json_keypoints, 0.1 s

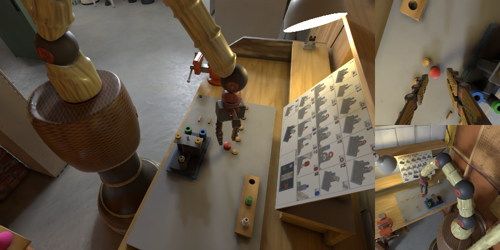R 515 -333 873, -1 0 -100, -98 21 1, 42. Base. Camera 244 -775 1522, 17 65 -74, 94 -34 -8
{"arm": {"points": [516.8, -333.2, 993.4, 545.9, -339.3, 873.0, 484.9, -326.1, 873.8]}, "base": [0.0, 0.0, 0.000]}

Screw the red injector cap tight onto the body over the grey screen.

{"arm": {"points": [522.4, -331.0, 974.0, 553.5, -332.6, 854.0, 491.2, -329.3, 854.1]}, "base": [0.1, -0.1, 0.000]}
